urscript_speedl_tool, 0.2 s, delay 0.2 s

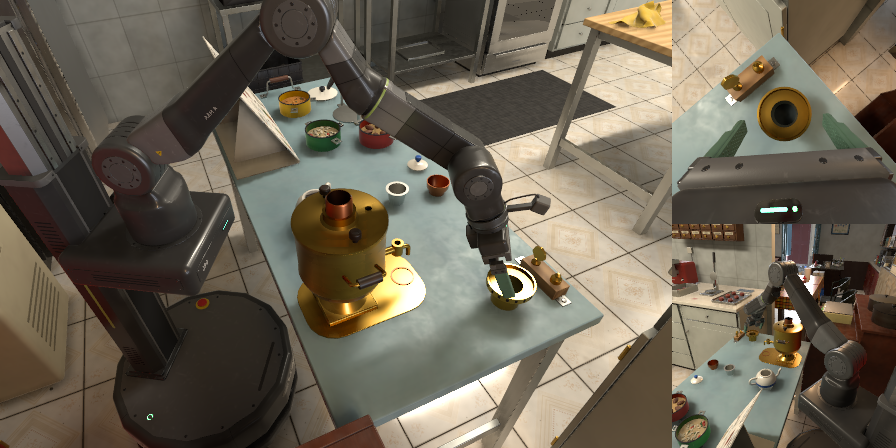R 302 627 544, 41 91 -9, -22 0 -98, 110. Camera 722, -3 68 74, 100 4 0

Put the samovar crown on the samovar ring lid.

speedl(in_tool([0.001, 0.001, 0.082, 0.00, 0.00, 0.00]), a=5)
rq_move(1)
